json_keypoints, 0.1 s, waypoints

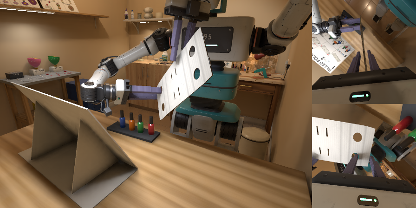R 299 -143 187, -69 72 -11, -48 -57 -67, 47. L 367 -25 343, 10 -11 -99, -72 68 -15, 28. Camera 934 194 413, -83 -44 -35, -47 88 0
{"right": {"points": [381.7, -229.3, 200.2, 315.1, -124.3, 208.9, 282.9, -162.5, 164.2]}, "left": {"points": [355.5, -11.4, 462.1, 350.0, -8.1, 339.9, 384.6, -40.9, 346.9]}}

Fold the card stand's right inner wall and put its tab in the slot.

{"right": {"points": [381.8, -228.5, 200.8, 314.2, -124.8, 208.3, 284.0, -160.5, 166.3]}, "left": {"points": [356.3, -12.5, 448.0, 351.5, -9.4, 325.7, 386.0, -42.2, 333.0]}}
